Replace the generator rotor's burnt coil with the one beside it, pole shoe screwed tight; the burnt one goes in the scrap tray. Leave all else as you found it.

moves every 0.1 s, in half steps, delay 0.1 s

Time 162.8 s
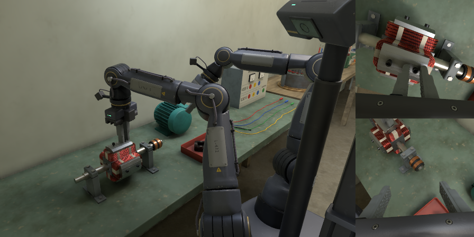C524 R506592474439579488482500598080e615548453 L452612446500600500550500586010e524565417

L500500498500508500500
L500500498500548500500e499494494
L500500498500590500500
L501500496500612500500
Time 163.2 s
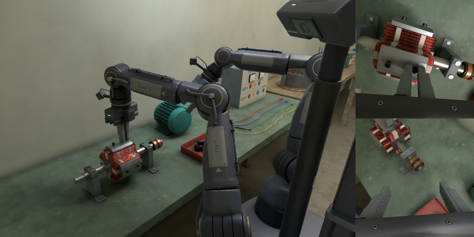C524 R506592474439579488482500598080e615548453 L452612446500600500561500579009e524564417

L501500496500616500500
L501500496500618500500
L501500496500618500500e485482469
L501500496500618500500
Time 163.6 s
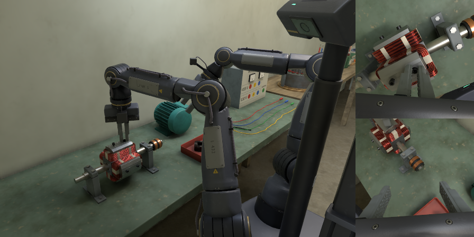C524 R506592474439579488482500598080e615548453 L452612446500600500600500509009e521559410

L501500496500618500500
L501500496500616500500
L500500498500616500500
L500500498500616500500e478490476
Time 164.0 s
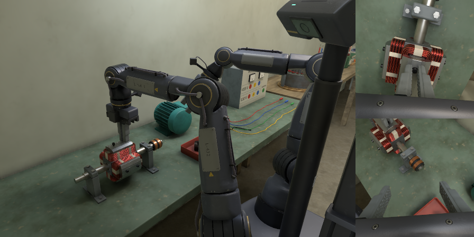C524 R506592474439579488482500598080e615548453 L452612446499600500573501432009e518555402

L500500498500616500500
L500500498498618500500
L500500498500618500500
L500500498500616500500
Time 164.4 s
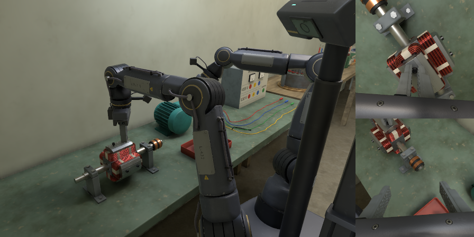C524 R506592474439579488482500598080e615548453 L452612446500600500498500400009e513553397

L500500498500616500500e481496480
L500500498500616500500
L500500498500618500500
L500500498500616500500
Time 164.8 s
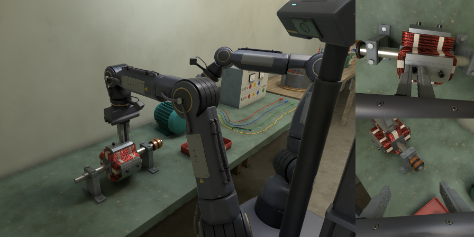C524 R506592474439579488482500598080e615548453 L452612446500600500424500435009e509552391

L500500498500620500500
L500500498500618500500e482500485
L500500498500618500500
L500502498500618500500
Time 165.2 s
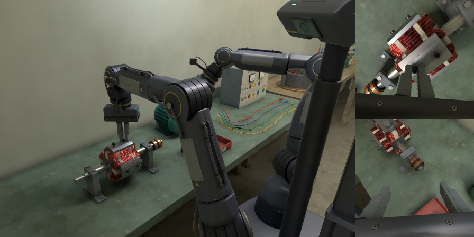C524 R506592474439579488482500598080e615548453 L452612446500600500401500512009e504552387

L500502498500616500500
L500502498500618500500
L500502498500618500500e488502490
L500502498500616500500
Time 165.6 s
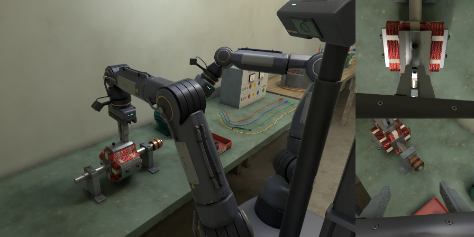C524 R506592474439579488482500598080e615548453 L452612446500600500443500582009e500552384

L500502498500616500500
L500502498500608500500
L500502498500600500500
L500502498500588500500
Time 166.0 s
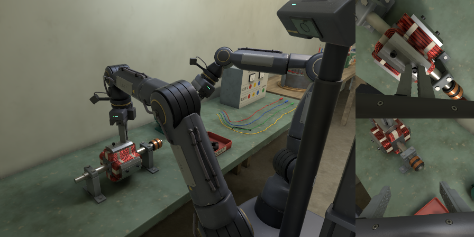C524 R506592474439579488482500598080e615548453 L452612446500600500521500598008e497553382

L501502496500572500512
L501502496500544500500
L501502496500516500500
hold
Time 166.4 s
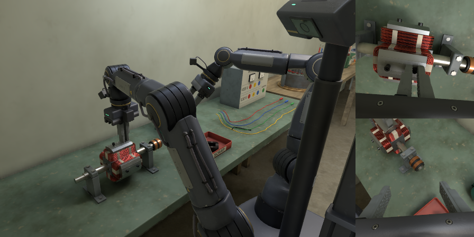C524 R506592474439579488482500598080e615548453 L452612446500600500566500575008e495553380

hold
hold
hold
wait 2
L502496498500452500500
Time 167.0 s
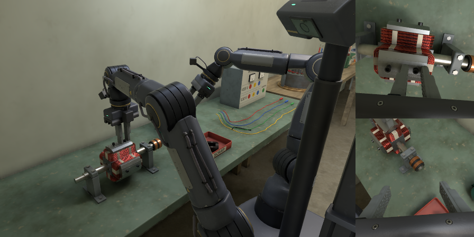C524 R505592474439579488482500598080e615548453 L452612446500600500567500574020e495553380

L502492498500404500500e518498515
L502490500500382500500e521496518
L502488500500378500500e519496518
L500488498500376500500
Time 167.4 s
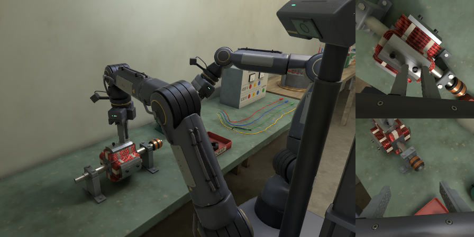C524 R506592474439579488482500598080e615548453 L452611446500600500508500600020e498553382

L502486498500378500500
L500484498500376500500
L498484498500380500500
L497486493500380500500
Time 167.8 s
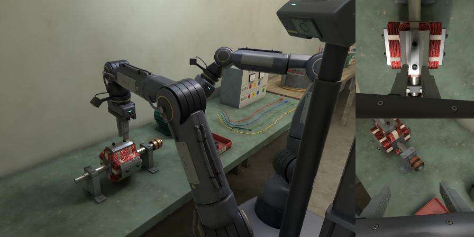C524 R506592474439579488482500598080e615548453 L452608446500600500429500570020e501552384

L493490491500376500500e519500520
L490494488500380500500
L488496486500378500500
L487498483500380500500
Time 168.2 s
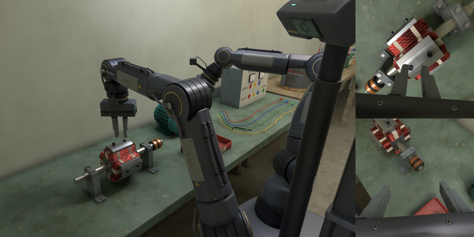C524 R506592474439579488482500598080e615548453 L450606444500600500401500490020e505552388

L487498483500380500500
L487498483500378500500e515504521
L487498483500378500500e516506525
L490500486500380500500
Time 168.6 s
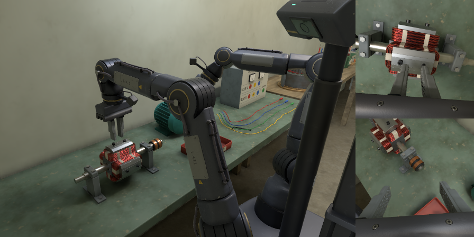C524 R506592474439579488482500598080e615548453 L447606441500600500443500418020e507552390

L490502488500376500500
L493504491500380500500
L495504493500380500500
L497506493500376500500e519510534
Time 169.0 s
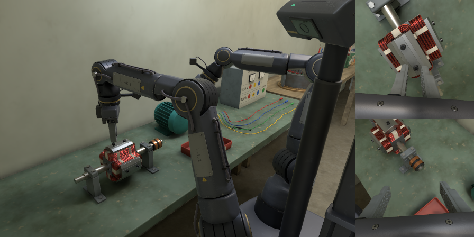C524 R505592474439579488482500598080e615548453 L445607439500600500526500403020e510553395

L499508496500376502500
L500508498500380502500
L500508498500378500500
L500508498502380500500e516522539
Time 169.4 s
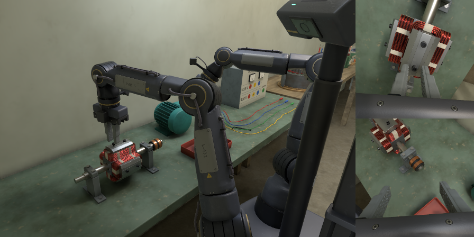C524 R506592474439579488482500598080e615548453 L444609438500600500591500459020e514556402

L500510498500378500500
L502508498500378500500
L500508498500380500500
L502506498500380502500
